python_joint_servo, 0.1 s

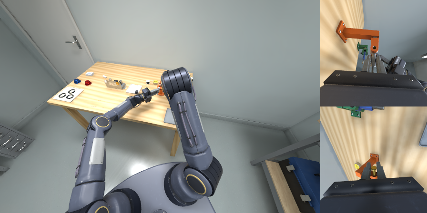R joints -23 51 -48 77 21 29 98, 671 -306 126, 49 -15 -86, -73 46 -50, 16. L joints -7 93 32 36 56 45 148, 679 -234 120, 22 -97 1, 0 1 100, 15. Torso joints 486. Camera 47 -28 697, 61 -22 -76, -34 -94 0
right.servo_j([-0.397, 0.889, -0.846, 1.343, 0.374, 0.515, 1.704])
right.gripper.move(0.016)
left.servo_j([-0.115, 1.618, 0.558, 0.633, 0.985, 0.781, 2.576])
left.gripper.move(0.015)
torso.move(0.486)

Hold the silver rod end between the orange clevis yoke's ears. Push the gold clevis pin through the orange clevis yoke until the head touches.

right.servo_j([-0.408, 0.909, -0.852, 1.322, 0.375, 0.527, 1.725])
right.gripper.move(0.000)
left.servo_j([-0.115, 1.619, 0.559, 0.630, 0.986, 0.784, 2.576])
left.gripper.move(0.000)
